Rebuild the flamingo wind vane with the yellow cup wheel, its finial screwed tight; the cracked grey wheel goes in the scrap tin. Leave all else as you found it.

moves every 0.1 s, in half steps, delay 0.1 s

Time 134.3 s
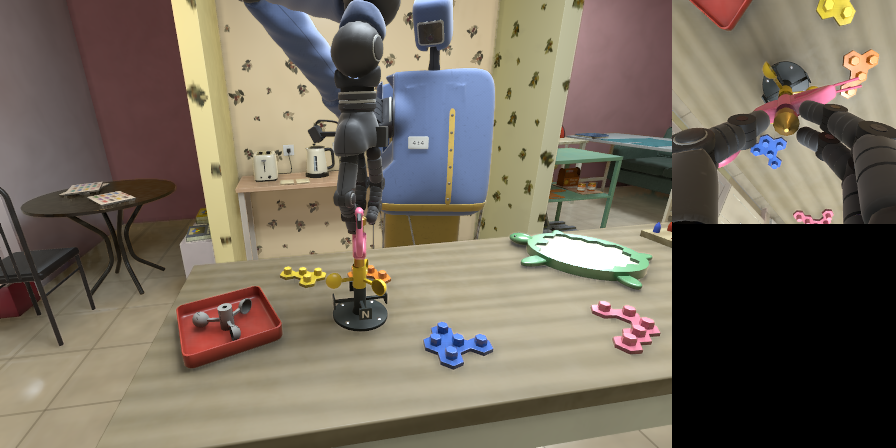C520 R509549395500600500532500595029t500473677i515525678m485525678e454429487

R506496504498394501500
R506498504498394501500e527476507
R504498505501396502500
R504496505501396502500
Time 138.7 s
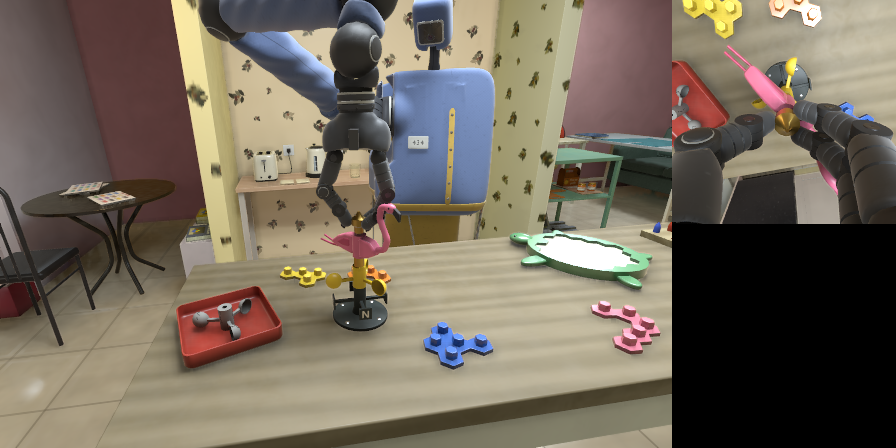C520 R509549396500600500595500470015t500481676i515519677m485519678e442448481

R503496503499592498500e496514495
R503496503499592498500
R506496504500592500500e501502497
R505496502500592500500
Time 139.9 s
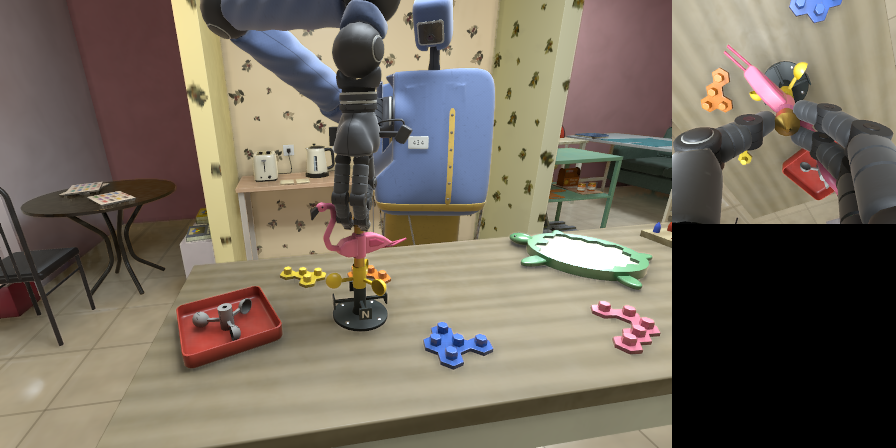C520 R510549396500600501466501406015t500481676i515519677m485519678e442449480

R503496501500500500500t500509497i500494498m500494498e503496501
Rt500501500i500499500m500499500e505490502
Rt500499500i500501500m500501500
Rt500498500i500503500m500503500
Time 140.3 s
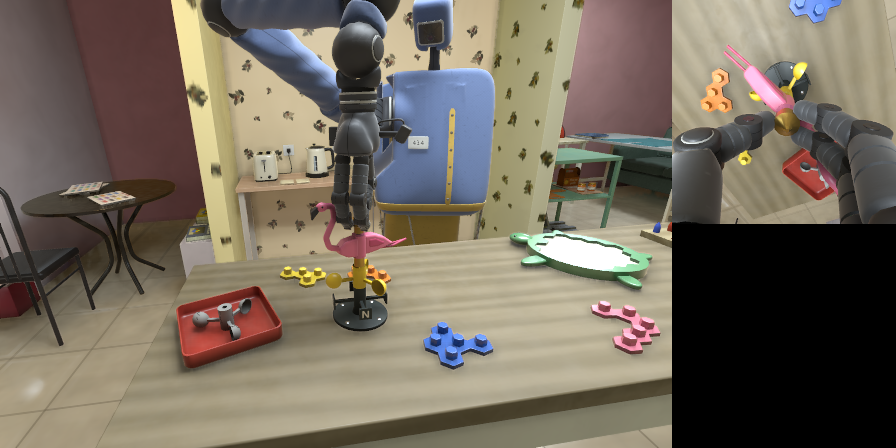C520 R510549396500600500466500406017t500480677i515519678m485519678e442447481

R503498503t500497500i500504500m500504500
R503498503500492500500
R503498503500460500500t500498500i500502500m500503500e503494503
R501498502500424500500t500498500i500501500
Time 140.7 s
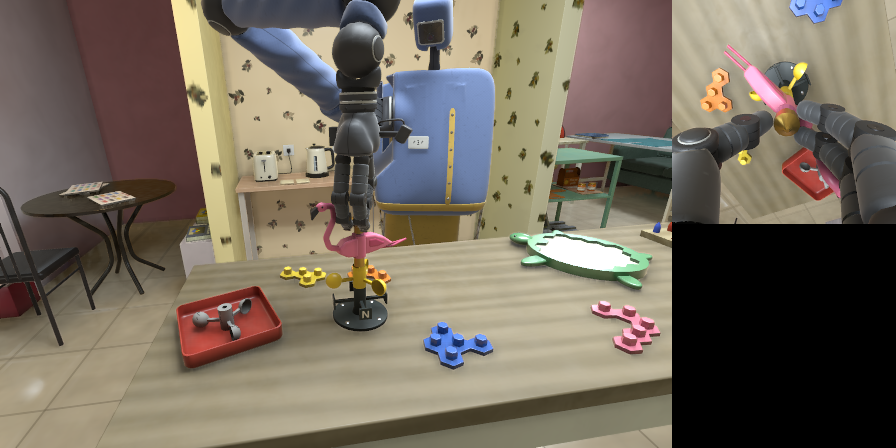C520 R510550396500600501468501405024t500476677i515523678m485523678e442447481

R501496502500404500500i500501500e509484505
R501498502500400500500
R501496502499400503500t500499500e511482506
R501496502499400503500
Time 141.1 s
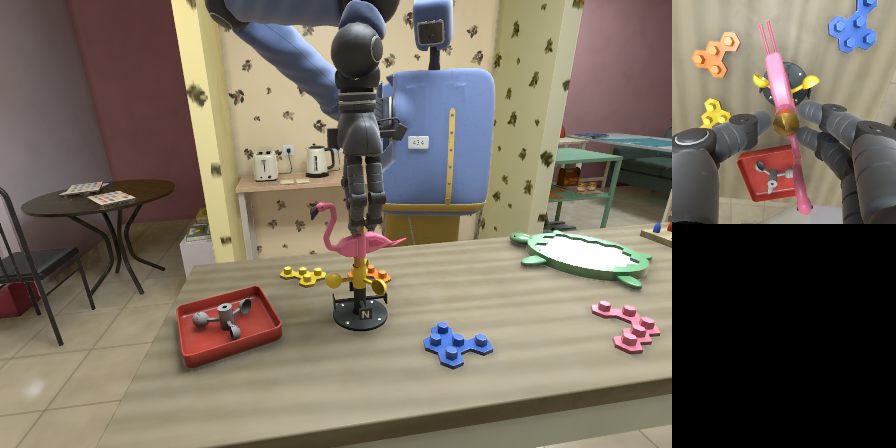C520 R509550396500600501529501404027t500475677i515524678m485524678e444443482

R503496501500400500500e513480505
R502498499500400500500
R500496500500400500500
R502498499500400500500e515482504
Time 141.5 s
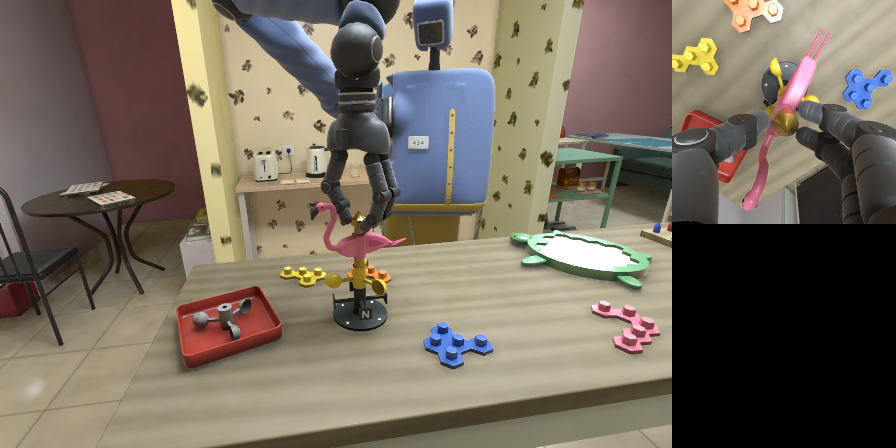C520 R509550396500600500585500448028t500474677i515524678m485524678e447438484

R502496499501400502500
R504494500499400503500
R504496500498400501500e518480505
R503498501500400500500
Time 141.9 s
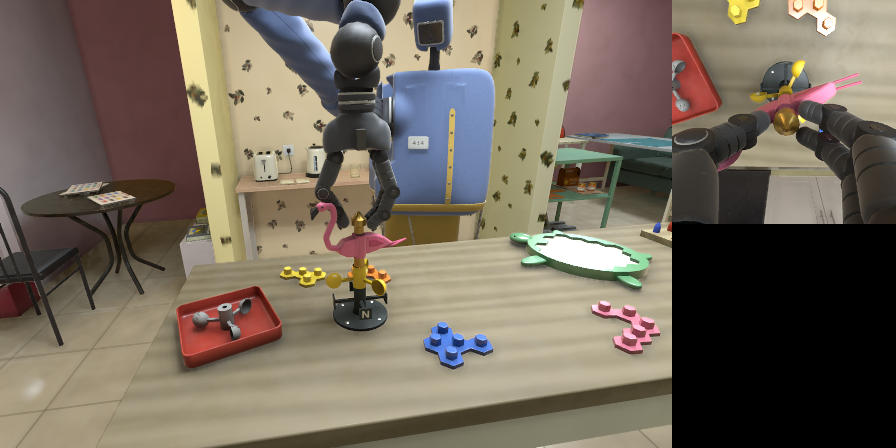C520 R509549395500600500598500518028t500474677i515524678m485524678e450434485

R504496500500398500500e521476504
R507498501500396500500
R505496502500396500500e524476505
R505498502501396502500
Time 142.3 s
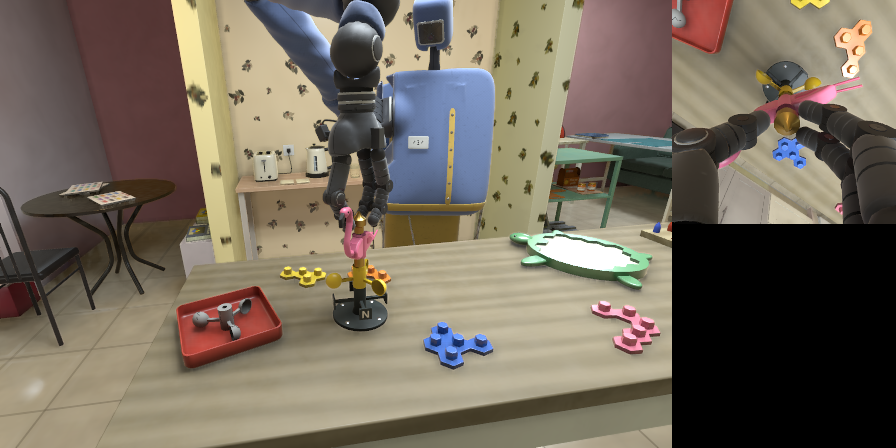C520 R509549395500600500560500580028t500474677i515524678m485524678e455428487

R505496502498396501500
R505496502498396501500e526476508
R504496505500396500500
R506496504500394500500
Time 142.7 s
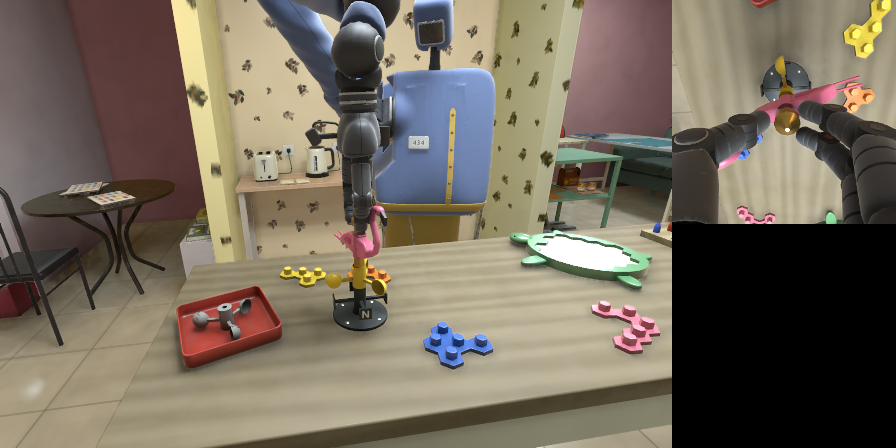C520 R510550395500600500489500599028t500474677i515524678m485524678e460422489

R506498504500396500500e533474505
R503496503498398501500
R503494503498400501500e515490500
R502498505500400500500e498504496
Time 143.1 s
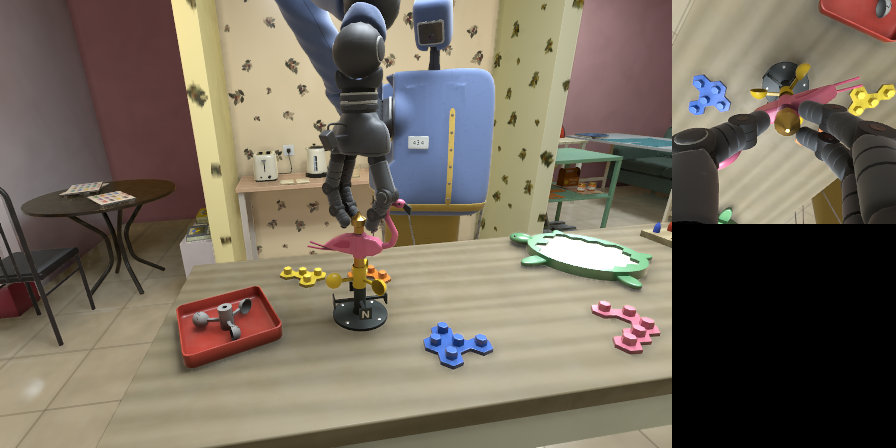C520 R510550395500600500424500565028t500474677i515524678m485524678e468416491

R502498505500400500500e495508494
R502498504501400502500e498506495
R504496505501400502500e499506494
R504496505500400500500e498504496
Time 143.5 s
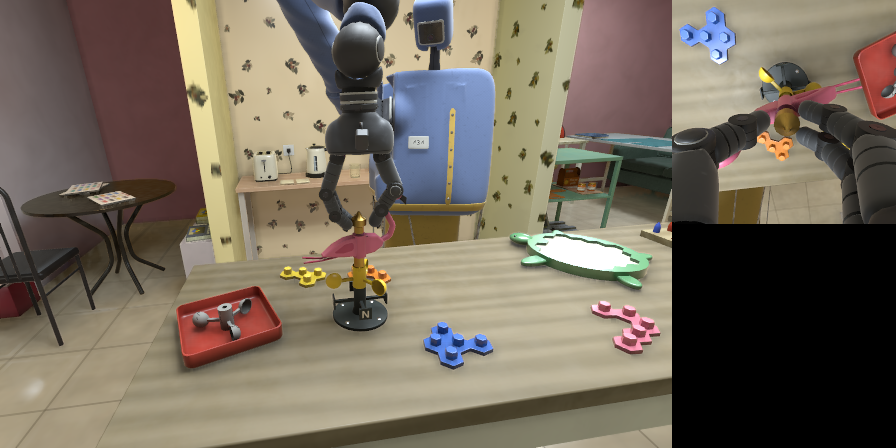C520 R510550396500600500400500497028t500474677i515524678m485524678e468416492

R502496505500400500500e497504497
R500496504500412500500t500506500i500495500m500495500e495508494
R502498504500448500500e490514492
Rt500506500m500495500e487516491
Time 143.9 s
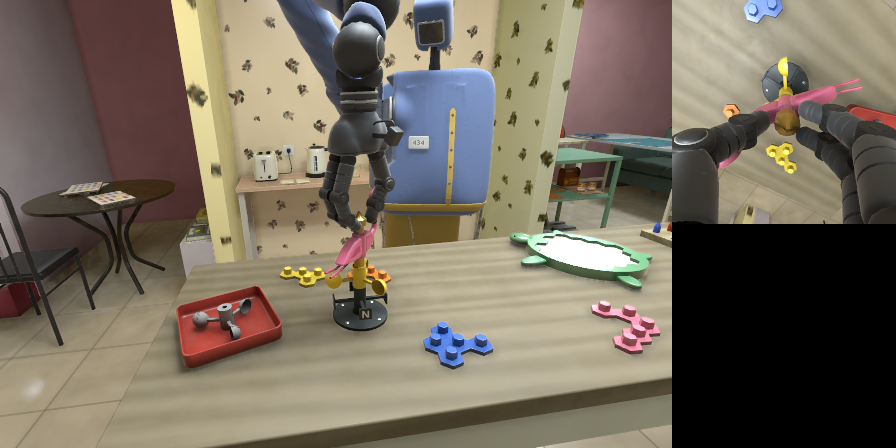C520 R510549396500600501425501434026t500475677i515523678m485523678e467416492

Rt500506500i500499500m500499500
Rt500505498i500497499m500497499
Rt500510495i500492497m500493497
R503498501t500515493i500488496m500488496
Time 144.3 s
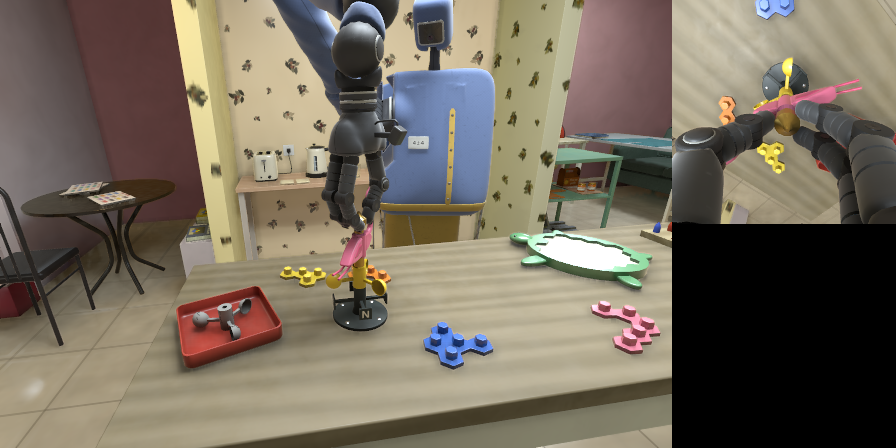C520 R510549396501600501430501428018t500480678i515521678m485521678e466417492

R503498501498512501500i500488496m500488496e482520489
R504496500498550501500t500515494e447554476
R504496498500586500500
R504496498502602499500
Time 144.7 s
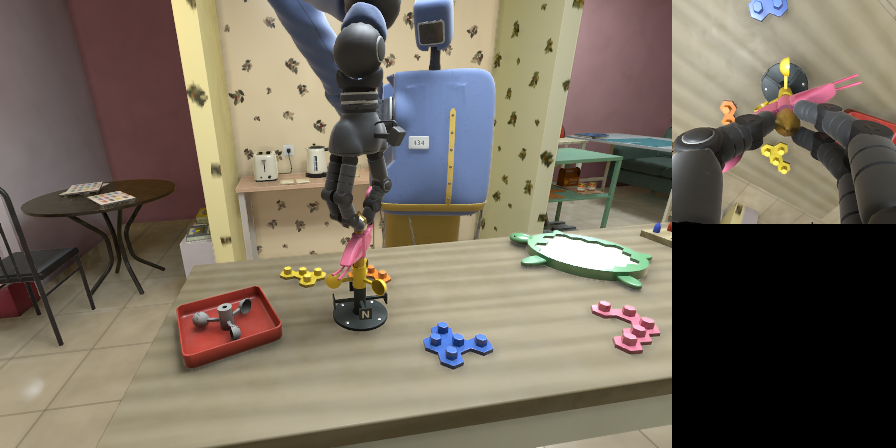C520 R510550396500600500421500439016t500481676i515519678m485519678e461421490

R504496498500606500500
R504496498500606500500
R504496498500606500500
R504496498500606500500e478532486
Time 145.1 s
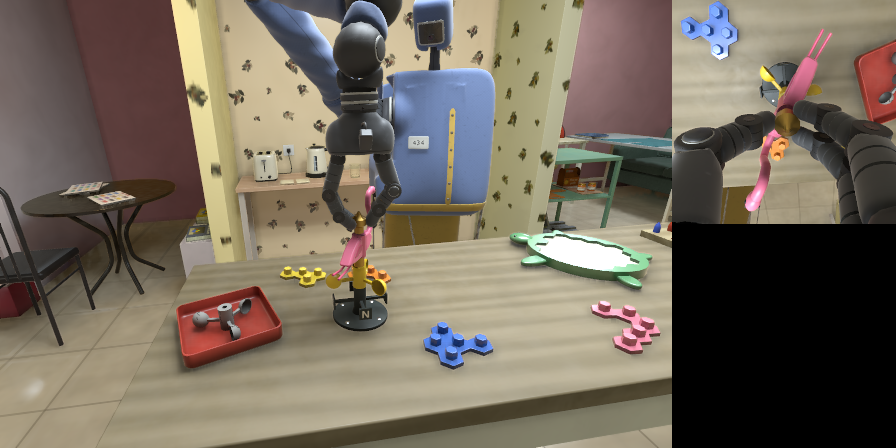C520 R510550396500600500400500509015t500481676i515519677m485519678e454429487

R502496499498604501500
R502496499498604501500
R502496499499602498500e482530489
R500496500499600498500
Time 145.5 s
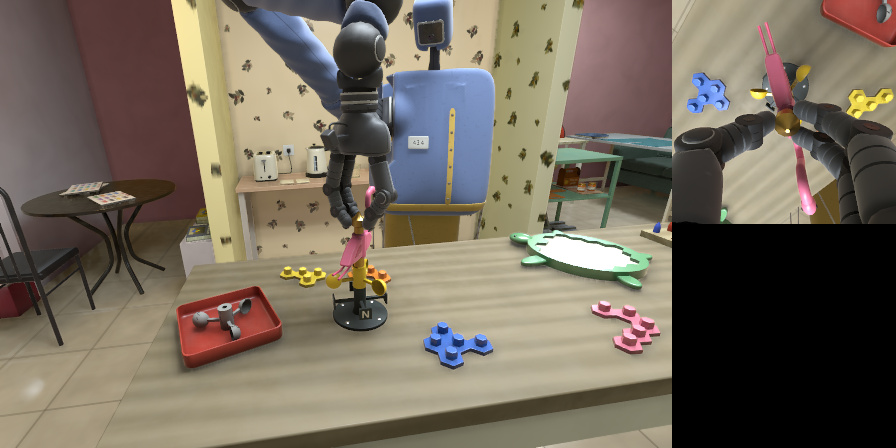C520 R510550395500600500435500576015t500481676i515519678m485519678e450436484

R500496500500600500500
R500496500500600500500e486526489
R500496500500600500500
R501496502498600501500
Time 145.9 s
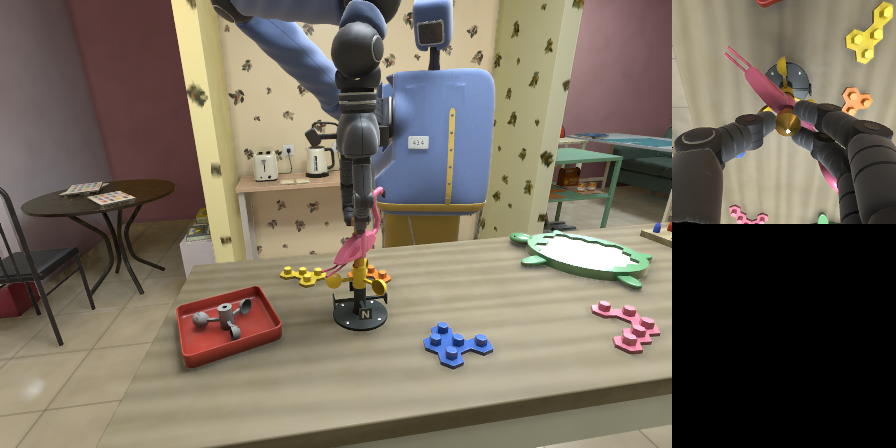C520 R509550395500600500502500600015t500481676i515519678m485520678e446441483

R501496502498600501500e486524493
R501496502500600500500
R501496502500600500500e489522494
R502496504498600501500
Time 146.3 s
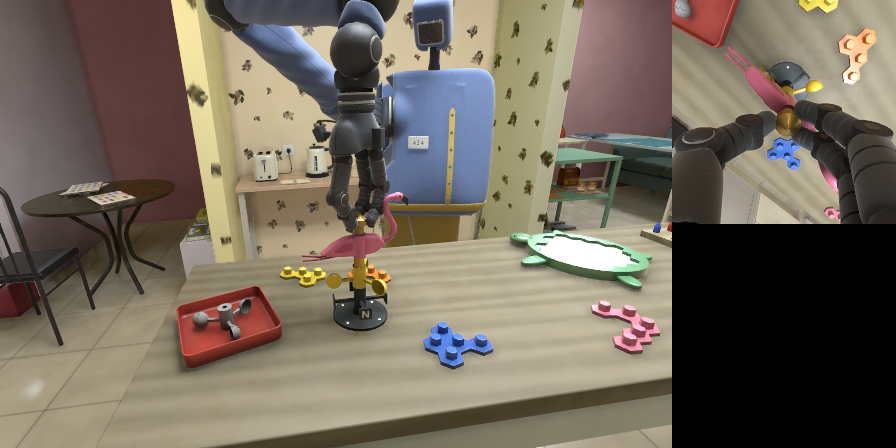C520 R509550395500600500568500573015t500481676i515519678m485520678e444445481

R502496504498600501500e487520495
R502496504500600500500
R502496504500600500500e490520493
R503496503498598501500e501498502
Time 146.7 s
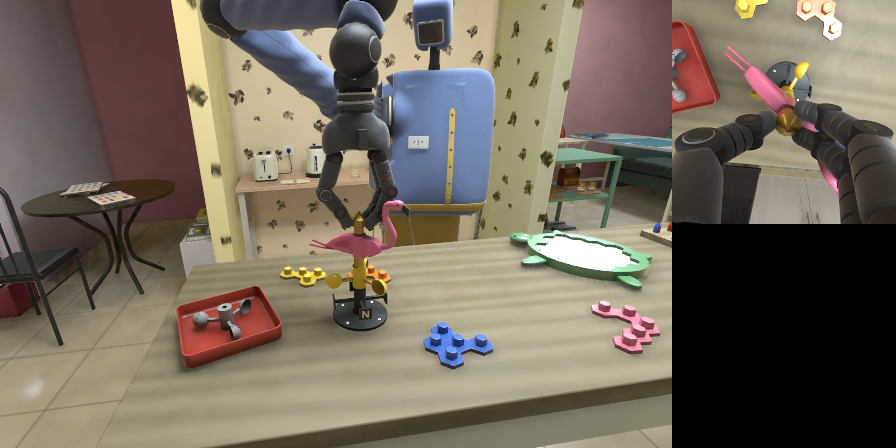C520 R508550396500600500600500510015t500481676i515519678m485519678e441449480

R503496503498596501500e505488506
R503496503500594500500
R503496503500592500500e494514496
R503496503500592500500e497508497
